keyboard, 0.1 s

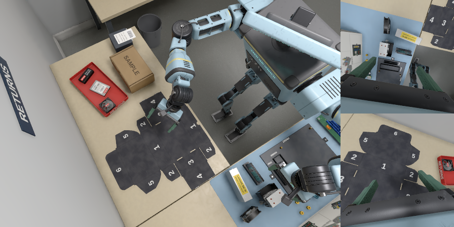R -50 991 326, -48 81 -33, -81 -27 52, 110. L 415 844 44, 0 100 0, -50 0 87, 110. Base. Camera 1958, 0 94 35, 100 0 0

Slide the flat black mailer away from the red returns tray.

R> d1 f3 w13 i1 e4 l4
